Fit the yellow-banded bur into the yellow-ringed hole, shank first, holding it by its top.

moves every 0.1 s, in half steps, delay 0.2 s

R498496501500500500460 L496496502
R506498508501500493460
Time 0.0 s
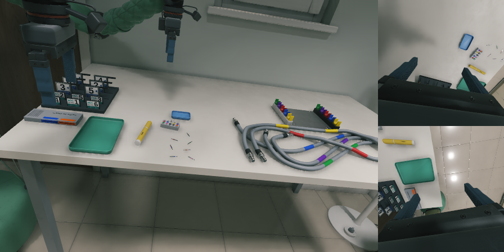C531 R439554358500600500513500401110e372513252 L486554457500600500513500401110e396548531

R520500519502500481460
R535502532502500475460
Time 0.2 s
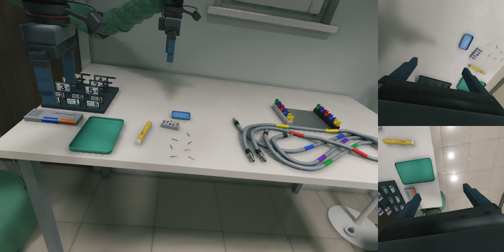C531 R440554359502600501513500401082e372514252 L486554457500600500513500401110e396548531

R547504544503500474460 L498498501
R560510558502500477469
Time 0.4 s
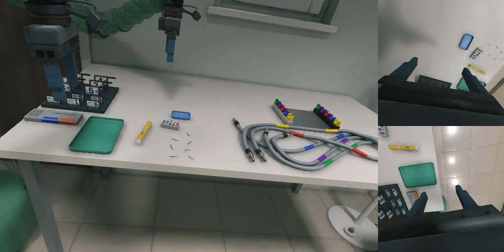C531 R445555363513599502513500401047e374514254 L486554457500600500513500401110e396548531

R572514566502500479500
R578516574502500481500
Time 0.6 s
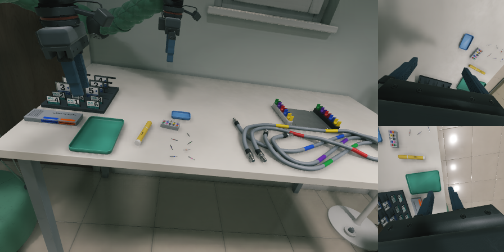C531 R452556370521598503513500401026e378516257 L486554457500600500513500401110e396548531

R579516576501500484500
R580520578502500486500 L496496502
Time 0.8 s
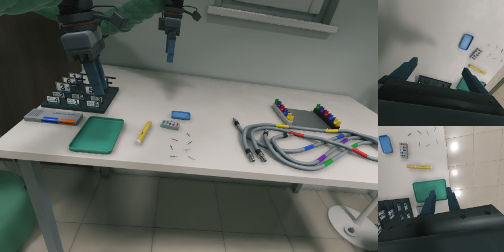C531 R461558377527596503513500401026e385519263 L486554457500600500513500401110e396548531

R579522576502500490500e566518575
R576524573501500493500e562518577 L496496502
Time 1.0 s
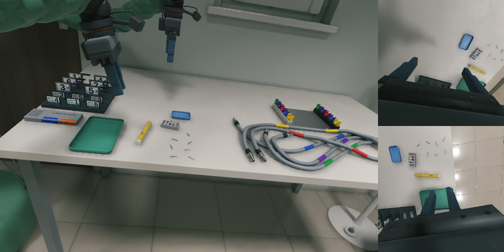C531 R468560384530595504513500401026e392521271 L486554457500600500513500401110e396548531

R577528575499500494500
R573536572500500496500
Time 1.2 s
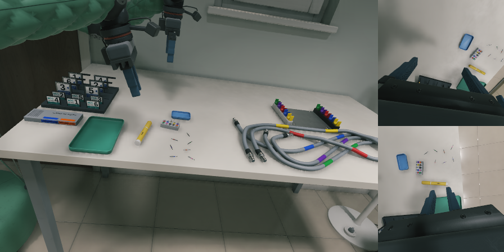C531 R476563391532595504513500401026e399522279 L486554457500600500513500401110e396548531

R570540569
R562544562
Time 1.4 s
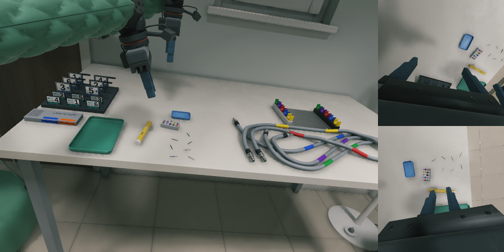C531 R486568401533594504513500401026e404525287 L486554457500600500513500401110e396548531

R551546553
R537548538
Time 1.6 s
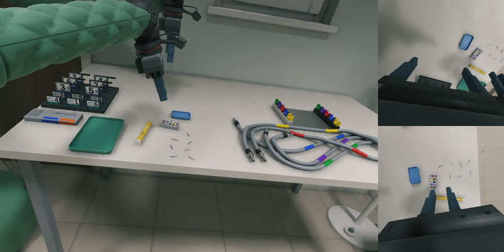C531 R492572406533594504513500401026e409527295 L486554457500600500513500401110e396548531

R525546526
R512538512
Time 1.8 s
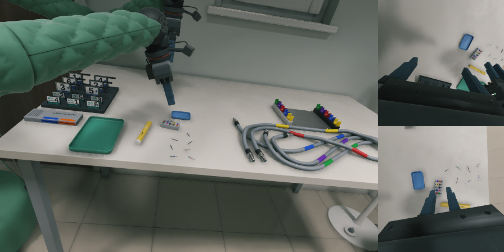C531 R496578411534594504513500401026e411530300 L486554457500600500513500401110e396548531

R504530509
R502516504
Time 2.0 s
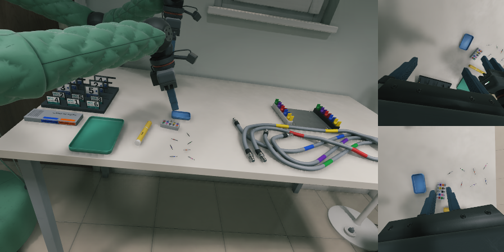C531 R498582412534594504513500401026e412531302 L486554457500600500513500401110e396548531

hold
R498498501
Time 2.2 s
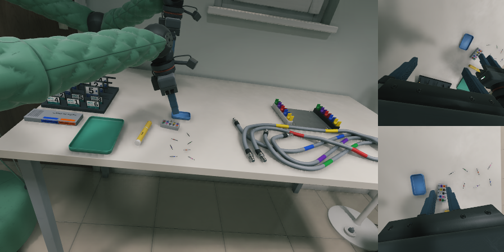C531 R498585412534594504513500401026e412533303 L486554457500600500513500401110e396548531

hold
hold
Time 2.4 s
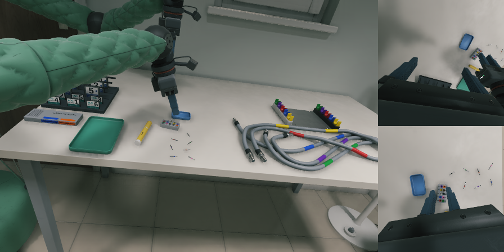C531 R499585412534594504513500401026e412533303 L486554457500600500513500401110e396548531

hold
R496494502
R496492502
R496492502
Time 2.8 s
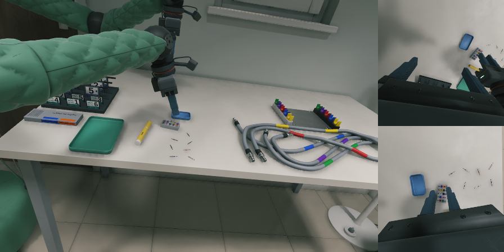C531 R499585412534594504513500401026e412533303 L486554457500600500513500401110e396548531

hold
hold
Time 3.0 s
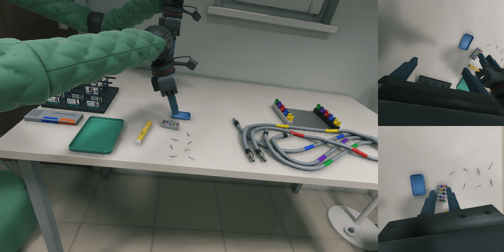C531 R498585412534594504513500401026e412532303 L486554457500600500513500401110e396548531

R495504504
R494512507
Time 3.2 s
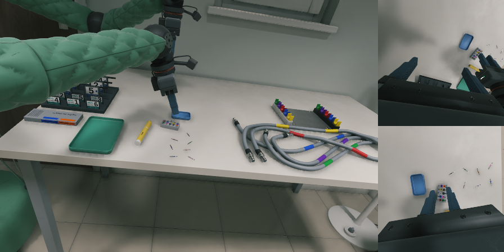C531 R498585412534594504513500401026e412532303 L486554457500600500513500401110e396548531

R493520510
R494526507
